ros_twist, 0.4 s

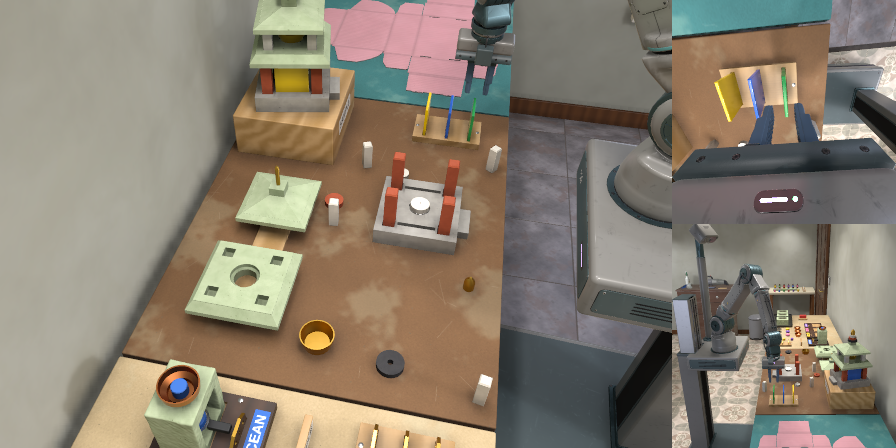R 386 -298 135, 0 1 -100, -100 -5 0, 26. Base. Camera 383 860 873, 18 -67 -72, -96 -26 0

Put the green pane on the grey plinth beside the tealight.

twist: {linear: {x: -0.003, y: -0.003, z: -0.025}, angular: {x: 0.00, y: 0.00, z: 0.00}}
gripper: {position: 0.026}
cmd_vel: {linear: {x: 0.000, y: 0.000}, angular: {z: 0.000}}
